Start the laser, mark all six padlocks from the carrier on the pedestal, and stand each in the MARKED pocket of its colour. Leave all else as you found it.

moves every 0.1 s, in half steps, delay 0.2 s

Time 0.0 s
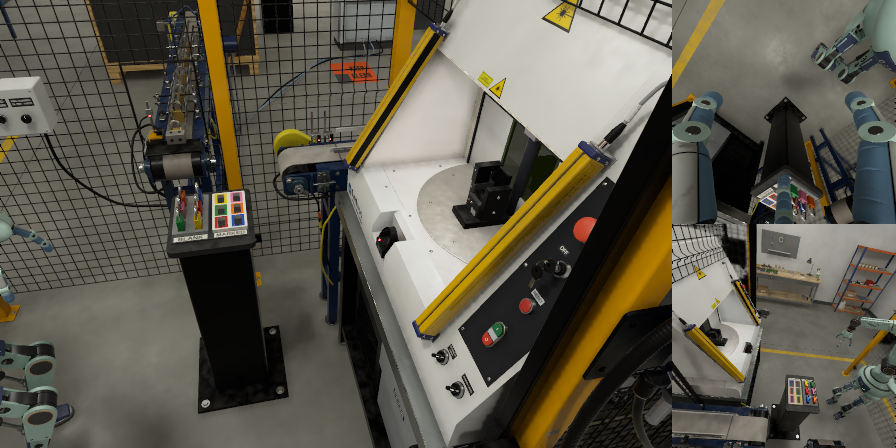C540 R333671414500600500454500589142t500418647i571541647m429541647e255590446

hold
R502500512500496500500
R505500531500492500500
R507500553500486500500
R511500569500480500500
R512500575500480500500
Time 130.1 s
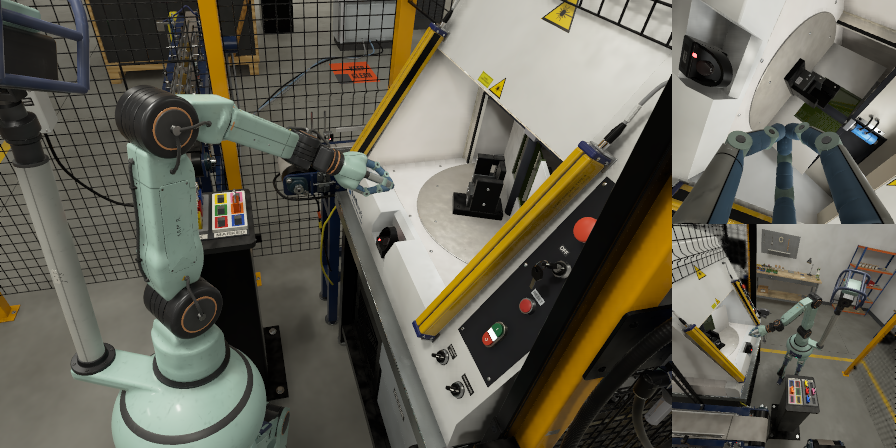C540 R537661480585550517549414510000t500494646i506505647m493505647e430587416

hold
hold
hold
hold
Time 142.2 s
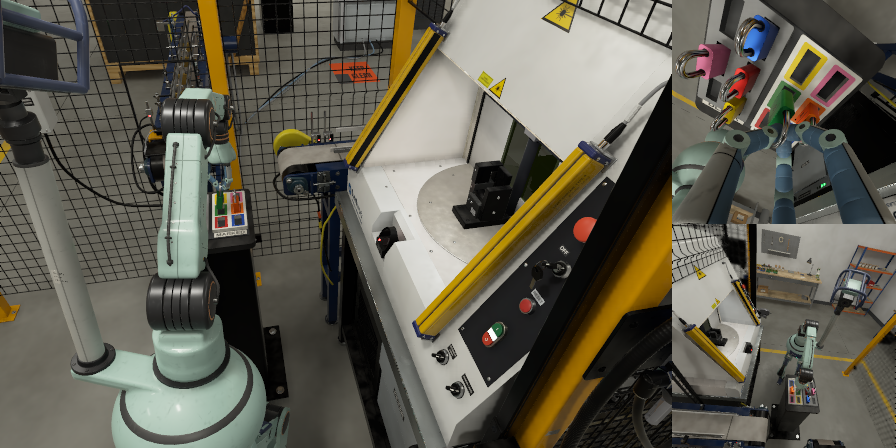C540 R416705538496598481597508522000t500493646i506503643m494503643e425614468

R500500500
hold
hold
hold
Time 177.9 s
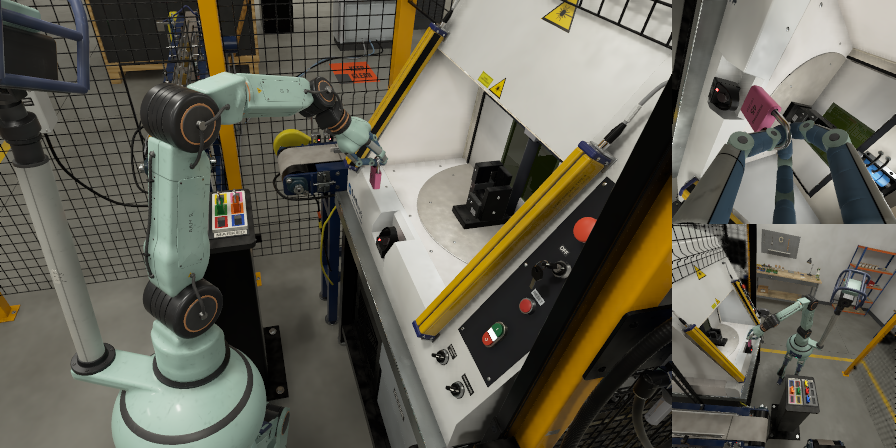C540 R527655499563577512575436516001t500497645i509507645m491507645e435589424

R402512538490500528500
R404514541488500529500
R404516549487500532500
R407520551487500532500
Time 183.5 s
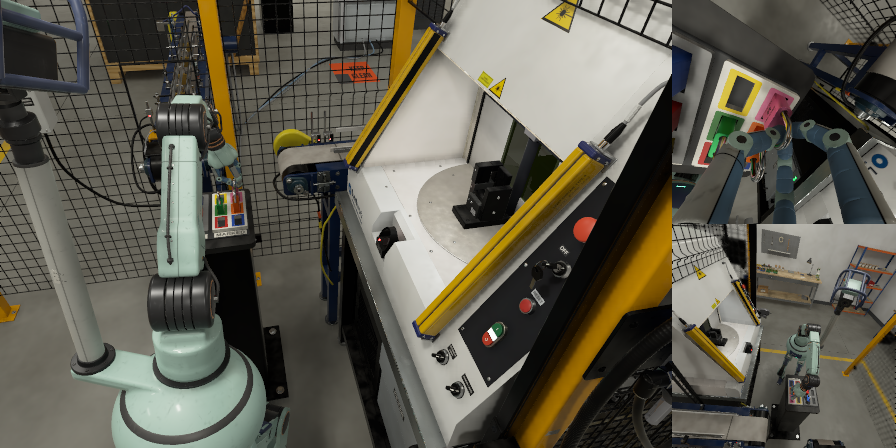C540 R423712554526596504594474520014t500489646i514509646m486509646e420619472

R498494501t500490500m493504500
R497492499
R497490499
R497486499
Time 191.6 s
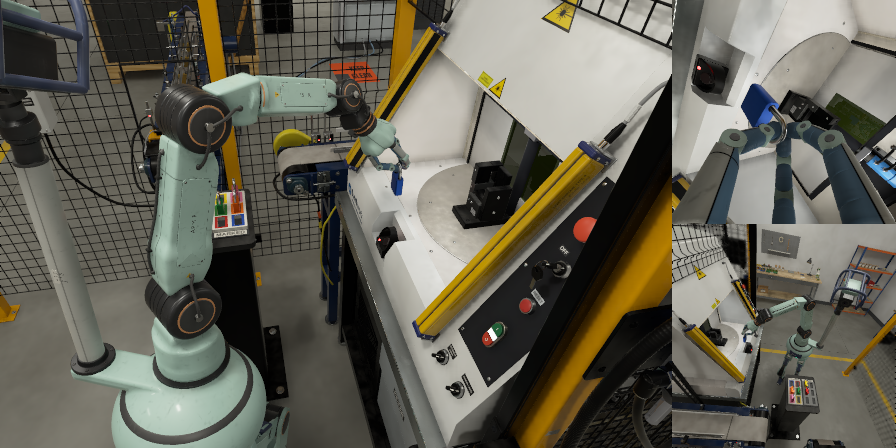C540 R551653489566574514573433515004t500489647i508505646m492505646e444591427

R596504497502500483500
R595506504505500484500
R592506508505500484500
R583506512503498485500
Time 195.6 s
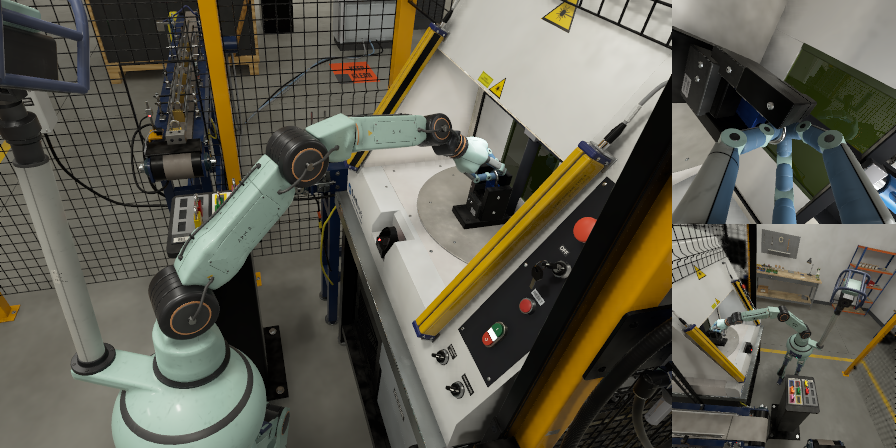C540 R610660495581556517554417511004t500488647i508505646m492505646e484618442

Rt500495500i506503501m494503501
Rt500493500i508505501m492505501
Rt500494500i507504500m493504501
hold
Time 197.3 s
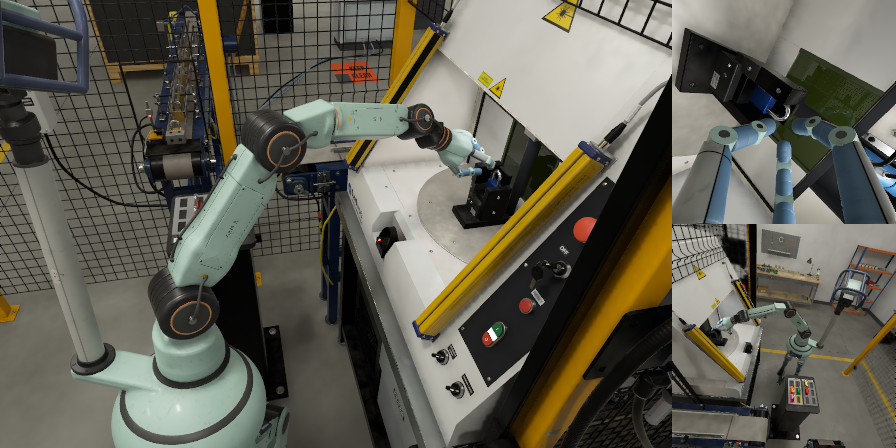C540 R597653492582555517554417511023t500480646i517510646m483510647e471607438

R496500500
hold
hold
R474504493499500503500t500505500i496498500m505497499
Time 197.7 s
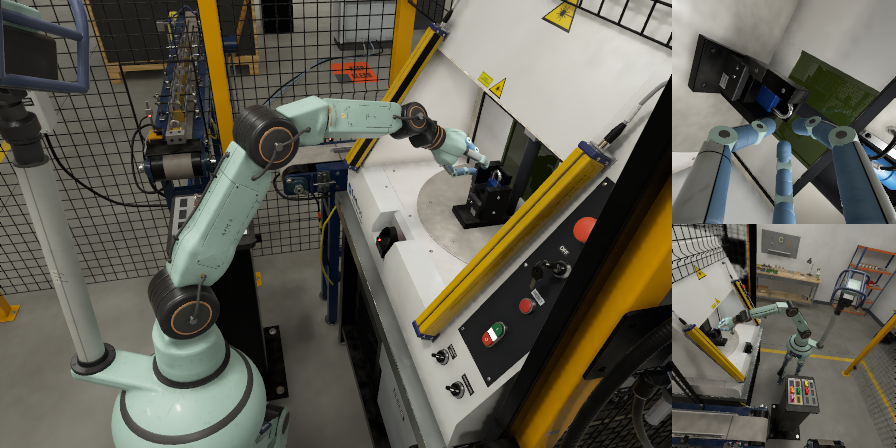C540 R595652492581556517554417511023t500480646i517510646m483510647e470605438

R446508488
R422512485500500504500t500505500m505497500
R407516481t500505500i496498500m504498500
R401518480498500505500t500505500i496498500m504498500
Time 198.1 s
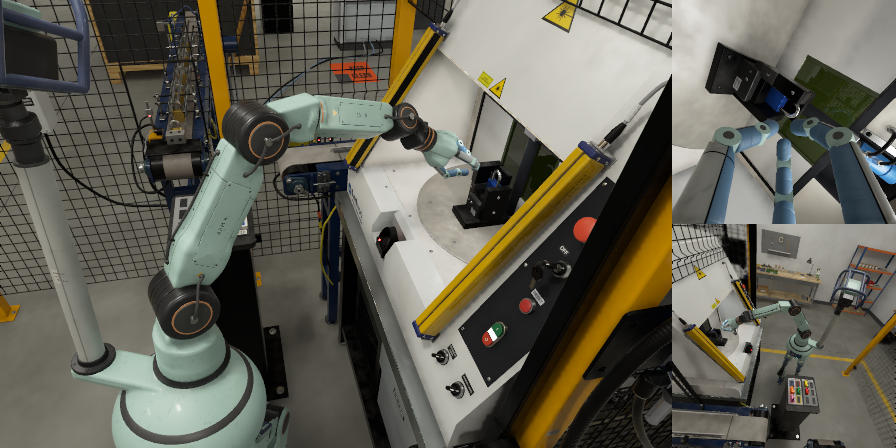C540 R584654490580557517556418511014t500485647i514508646m487507646e462600435

R402520482498500505500t500505500i496498500m504498500
R401526480498502505500t500505500i496497500m504498500
R406530480499502507500t500505500i496497500m504498500
R410538480499500507500t500505500i496497500m504497500
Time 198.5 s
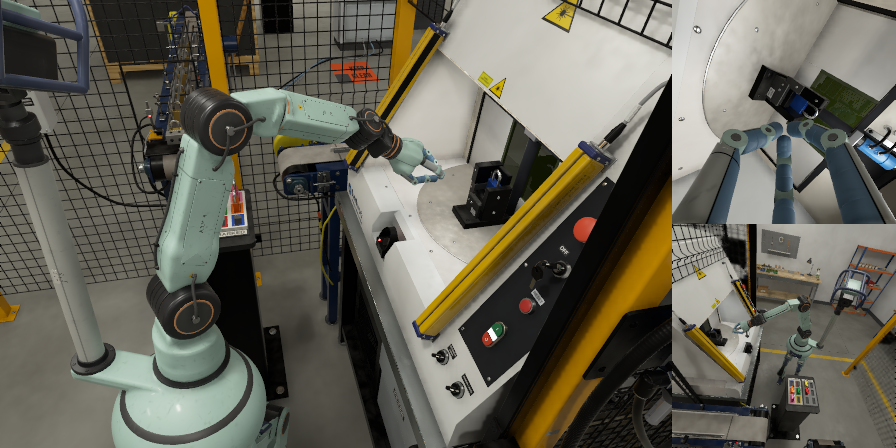C540 R562659485579559517558419512004t500491647i509506647m491505647e446592428

R412546479498500505500i495497500m504497500
R415554480498502505500t500503498i496498498m504497498
R420560481498500505500t500506497i494496496m507496496
R424566481498500505500i494496496m507496496
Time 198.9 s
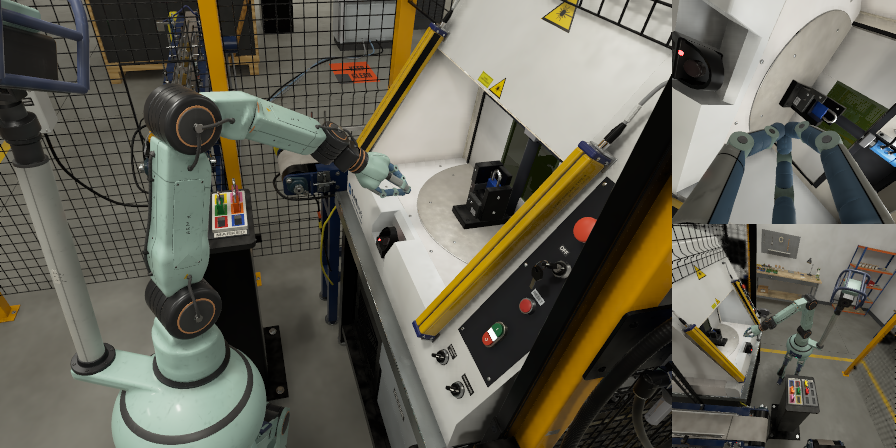C540 R543668481577562516560421512000t500493648i507504648m493504648e436588422

R432570482
R447576485497500504500
R468580490
R501576497
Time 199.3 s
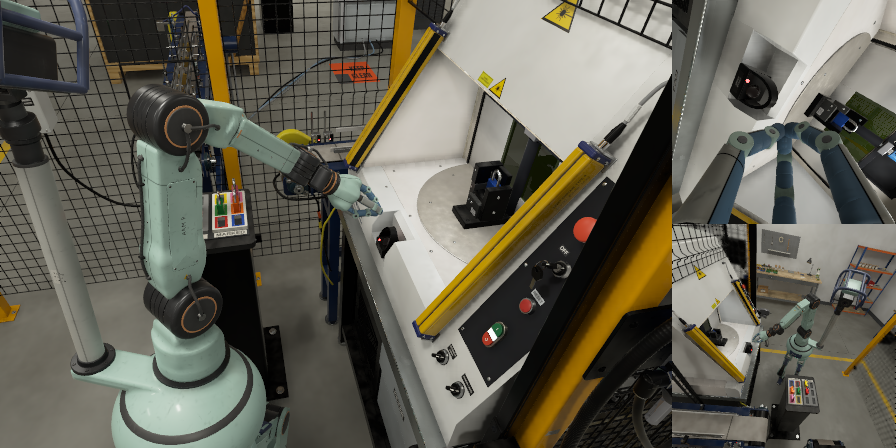C540 R528684477576563516562423513000t500494647i507504647m494504647e434588420

R526566502
R540556506501500502500i494497497
R540544508m506496496
R534534505
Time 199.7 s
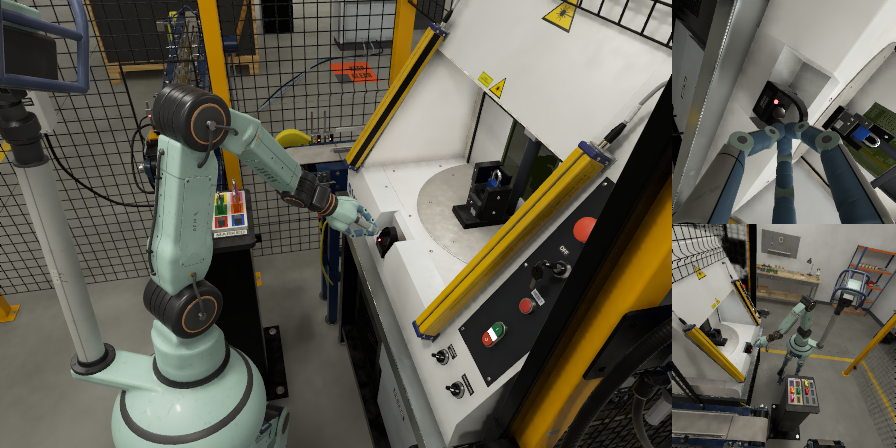C540 R532698477575564516563423513000t500494647i507504647m494504647e443592430

R525524505500500500500m505497497
R518518504t500505497
R514512504
R508506503t500510494i488493492m512492492
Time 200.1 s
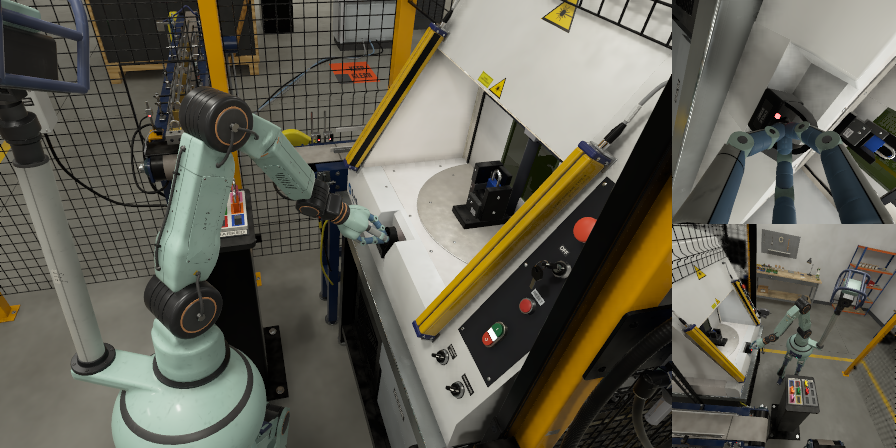C540 R538704478575564516563423513000t500494647i507505647m494505647e450596435

R505504502t500522486i473484478m527484478
R493492499t500532475i463478461m537478461
R478476498t500533474i462477460m538477459
R468460494t500532475
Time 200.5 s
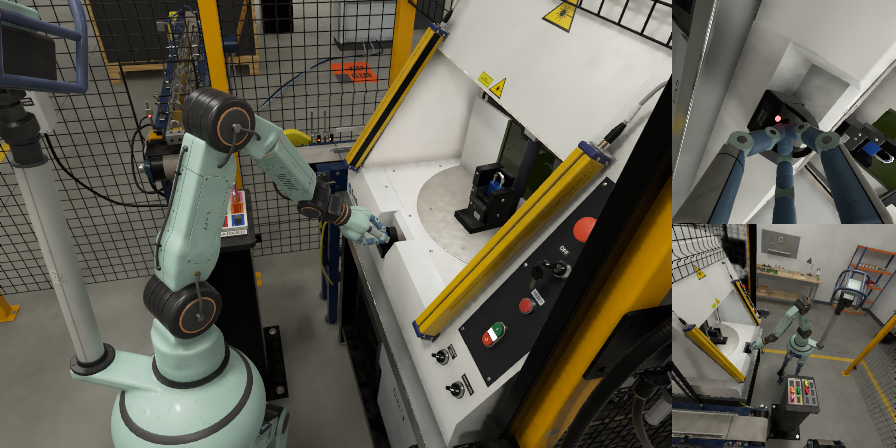C540 R537704478575564516563423513000t500496646i505504646m495504646e449595435

R462446493501500497500m537477460
R460438492502500495500
R461430495501500493500
R474424498501502493500
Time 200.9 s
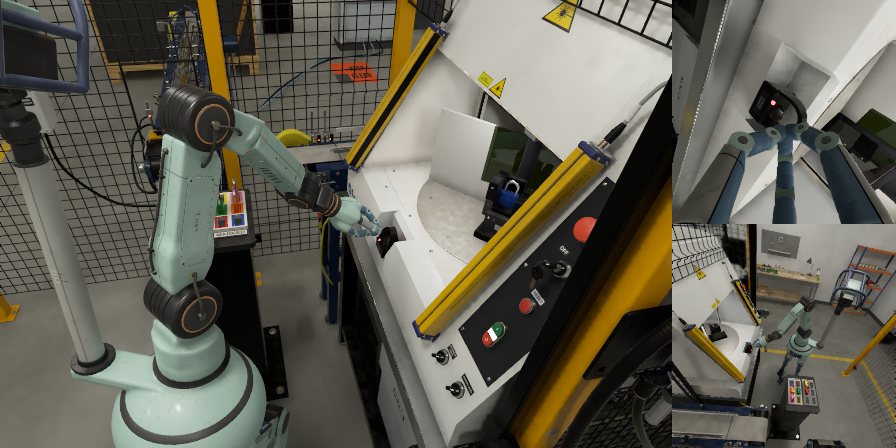C540 R529693477576562516561422513000t500496646i505504646m495504646e439590426

R492420502503500492500
R515422508502500490500t500529477i465479464m535479464
R532428510501500488500t500524483i471483473m529482473
R539436513502500490500t500518488i477487481m523486481
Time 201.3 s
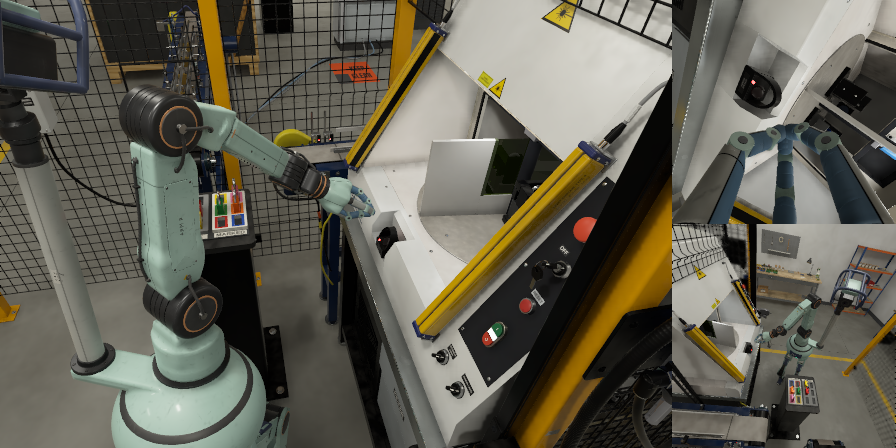C540 R527675477580557517556418511000t500496646i505504646m495504646e430587416

R538442512502500490500t500511492i484491488m516491488
R530456509503500492500t500505496i492496495m508495495
R519472506502500495500t500501498i498499498m503499498
R508486503m503499498
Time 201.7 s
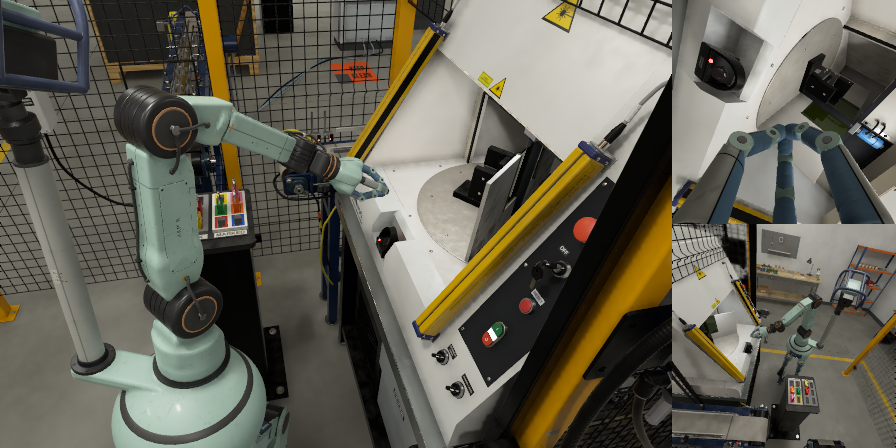C540 R535663480584551517550414510000t500495646i506504646m495505646e429587416

hold
hold
R500500500
hold
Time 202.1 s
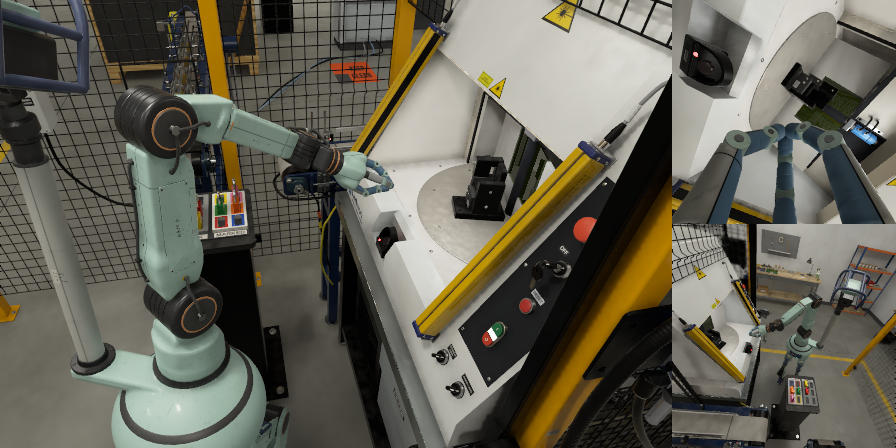C540 R536661480585550518549414510000t500494645i507505646m494505646e429587416

Rt500499501i499500501m500500501
hold
Rm501500501
Rt500505496i492496494m508496494
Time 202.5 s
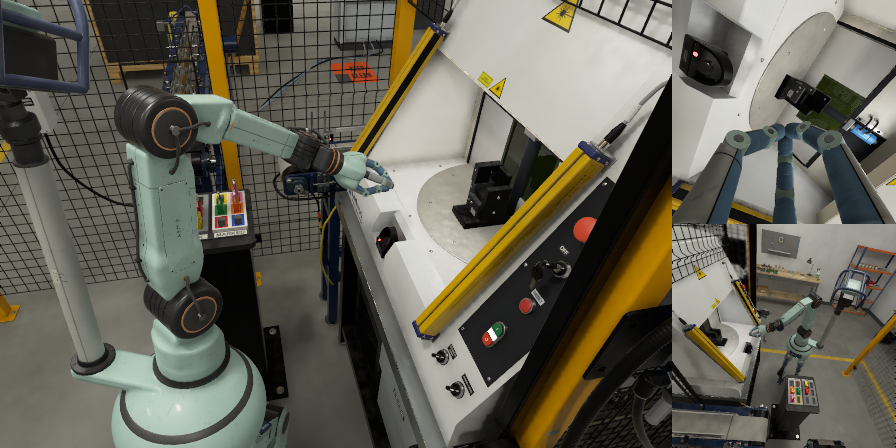C540 R536661480585550518549414510001t500492646i508505647m493506647e429587416

Rt500518488i477488481m524487480
Rt500528478i466482465m534481464
Rt500521485i473486476m527485475
Rt500514491i481490485m519489484
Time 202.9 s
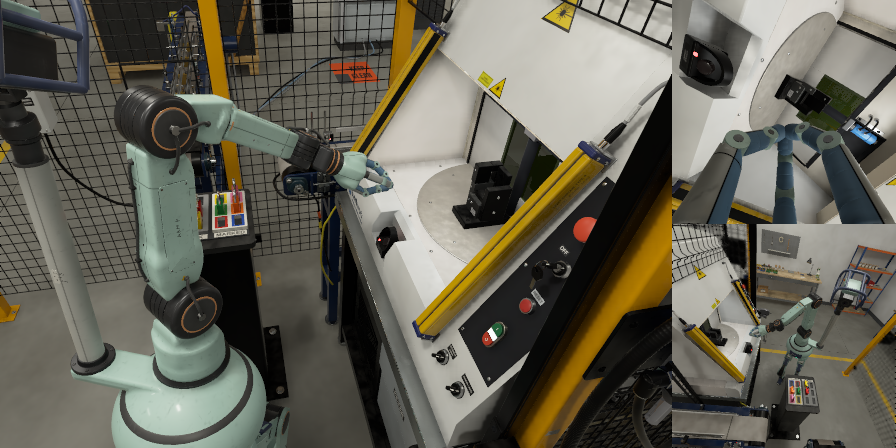C540 R536661480585550518549414510000t500495644i505504645m495504645e429587416

Rt500507495i488493491m512493491
Rt500500499i497498497m504497497
Rt500497501i501500500m499499500
hold
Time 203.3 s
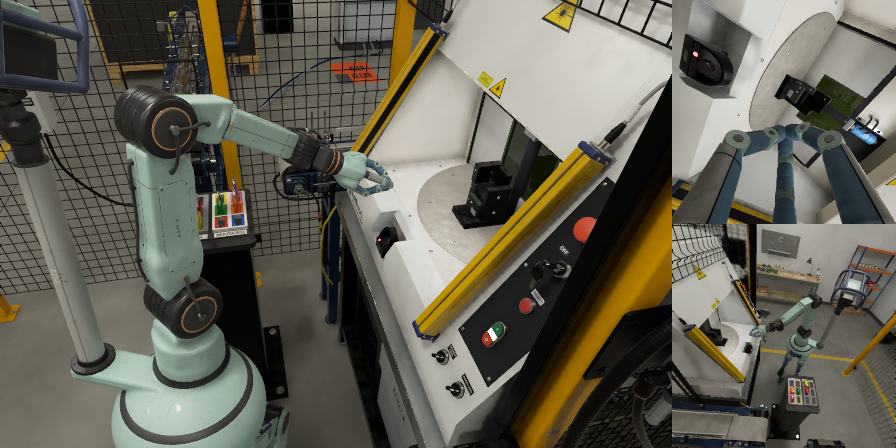C540 R536661480585550518549414510000t500494644i506504645m495505645e429587416

hold
hold
Rt500513492i483491488m517490487
Rt500524482i471484472m529483471
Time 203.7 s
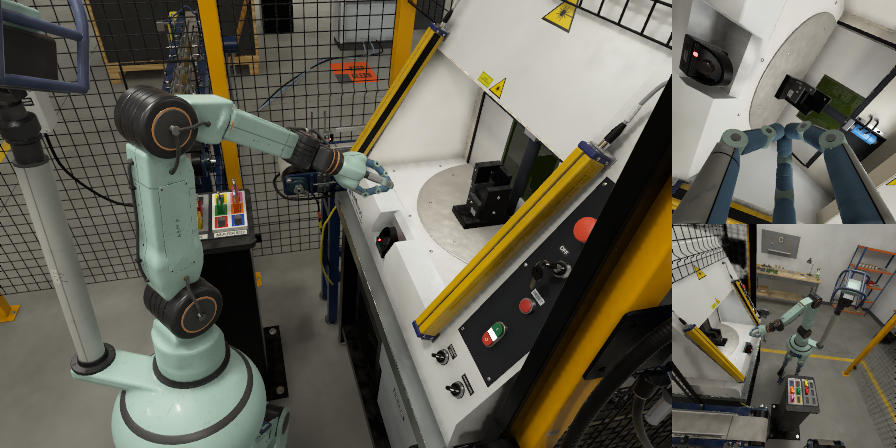C540 R536661480585550518549414510001t500492645i508505645m493505645e429587416

Rt500525481i470483470m530483469
Rt500518487i477487479m523486479
Rt500512492i484491487m516490487
Rt500505496i492495494m508494494
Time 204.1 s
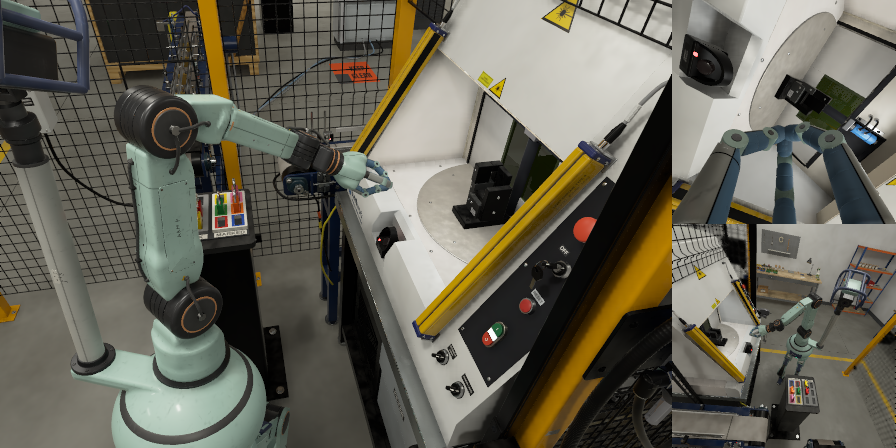C540 R536661480585550518549414510000t500495643i505503643m495504643e429587416

Rt500499500i500499500m501499500
Rt500497501i503501501m498501501
Ri502501501m498501501
hold
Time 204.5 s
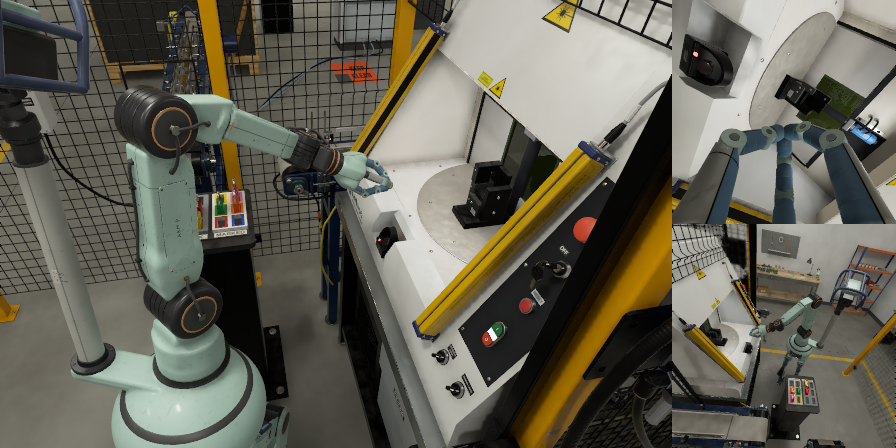C540 R536661480585550518549414510000t500492644i508504644m494504644e429587416

Rt500507497i491495495m509495495
Rt500519489i476486482m524486481
Rt500528479i467481466m533480465
Rt500522485i474485476m527484475
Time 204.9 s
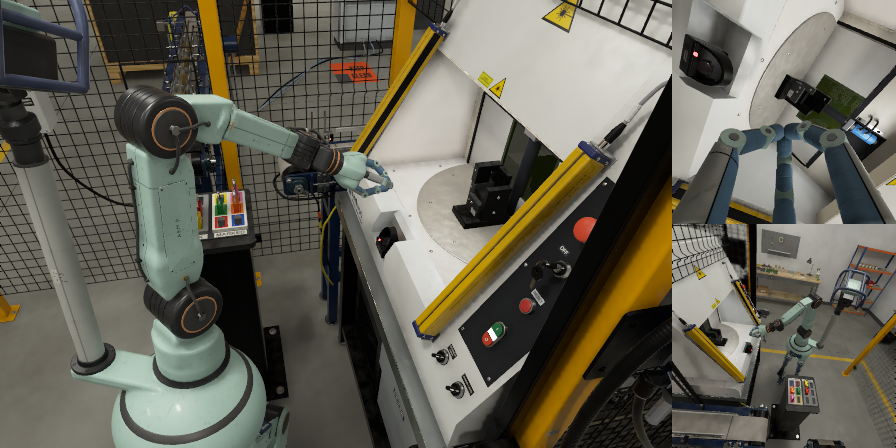C540 R536661480585550518549414510000t500494643i506503643m495504644e429587416

Rt500515490i480489484m520488483
Rt500509494i487493491m513492490
Rt500503498i495498497m505497497
Rt500497501i502502502m498501501
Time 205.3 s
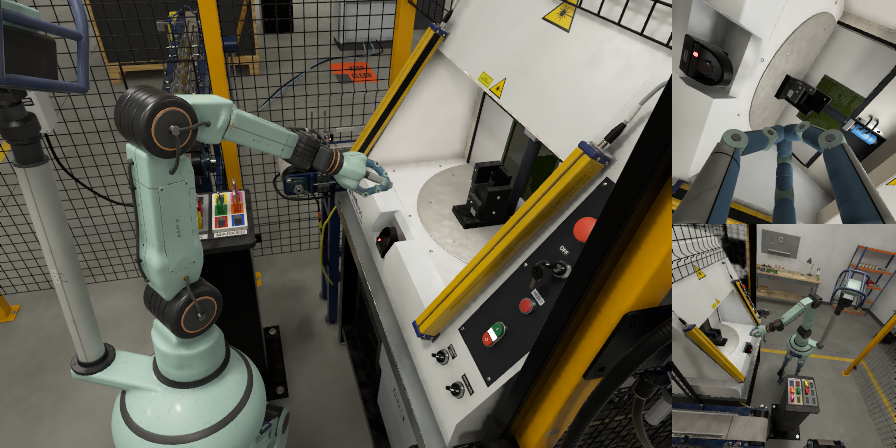C540 R536661480585550518549414510000t500494643i506503643m495504643e429587416

Rt500497501m498501501
hold
Rt500507497i492496495m508495495
Rt500520488i477487481m523487481
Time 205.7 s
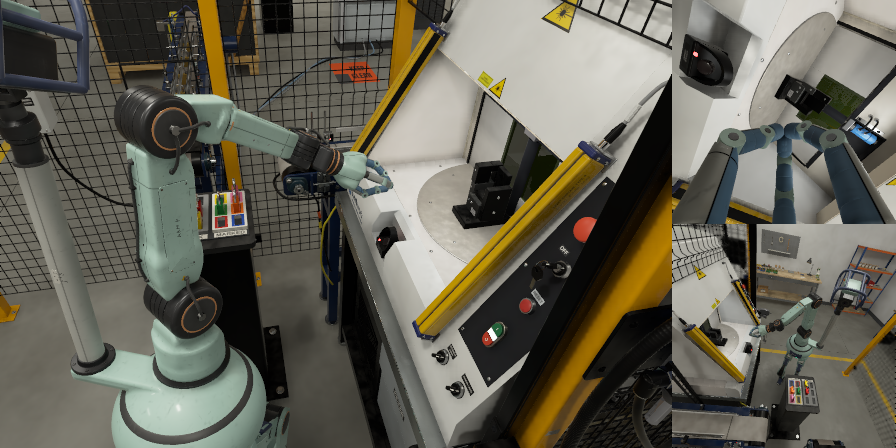C540 R536661480585550518549414510002t500491644i508505645m493505645e429587416

Rt500529478i467482465m533481465
Rt500523483i472484473m528484473
Rt500516489i479488482m521488482
Rt500510493i486491489m514491489
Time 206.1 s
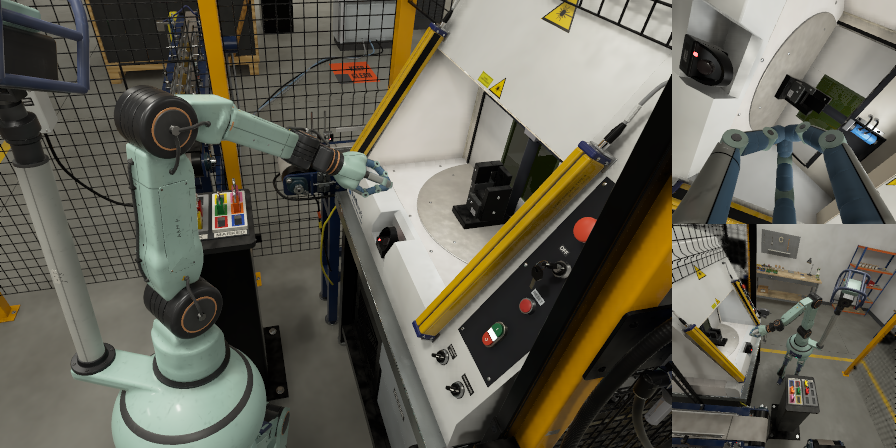C540 R536661480585550518549414510000t500495642i505504643m495504643e429587416

Rt500503498i494495496m507495496
Rt500497501i502500501m499500501
Rt500497501i503501502m497501502
hold
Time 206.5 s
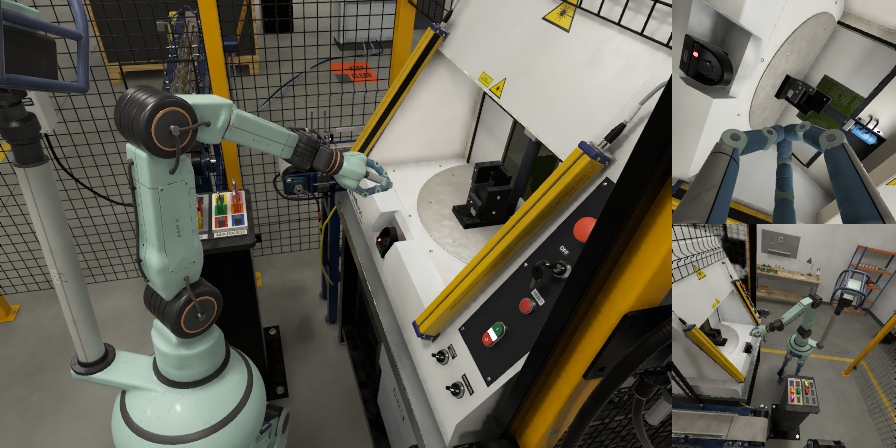C540 R536661480585550518549414510000t500492643i507503643m494504644e429587416

Rt500502499i498499499m502499499
Rt500515491i481489485m519489485
Rt500526482i469482470m531482470
Rt500523483i472484473m528483472
